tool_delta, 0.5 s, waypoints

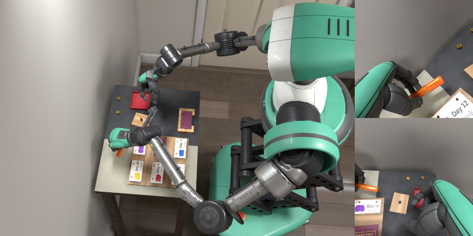R -60 1143 773, 10 92 -37, -82 29 49, 18, tips 15 24 125, 15 70 125, 6 44 74, -10 40 66, -21 39 60. L -159 1230 628, -5 100 6, 95 7 -30, 11, tips 15 -31 125, 24 -57 126, 7 -57 126, -10 -40 60, -20 -39 54. Base. Camera 1988, 3 85 52, 100 -4 0

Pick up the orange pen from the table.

R532485517t501499500i500500500m500500500r500500501l500500500 L538549471533521508489t501486496i498508497m499508496r500500500l501500500 B500500500
